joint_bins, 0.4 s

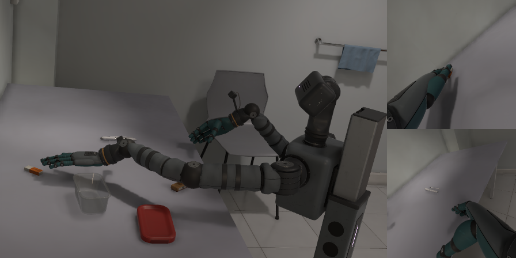R joints 50 37 -27 115 -125 82 -86, 510 -73 824, 16 81 -57, 90 -36 -26, 96, tips 15 -12 123, 21 106 124, 4 106 125, -13 107 122, -28 104 102. L joints 82 37 -77 42 31 -49 60, 694 422 742, 32 23 -92, -74 -54 -40, 28, tips 56 -104 75, 26 -141 100, 5 -153 102, -18 -145 97, -40 -122 85. Torso joints 471. Camera -399 1561 1535, 47 -81 -34, -83 -54 15

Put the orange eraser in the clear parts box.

128 128 128 128 128 128 128 255 128 128 128 128 128 128 128 128 128 128 128 128 128 128 128 120 114 130 97 127 147 126 76 128 128 128 128 128 128 128 128 128 128 128 128 128 128 128 128
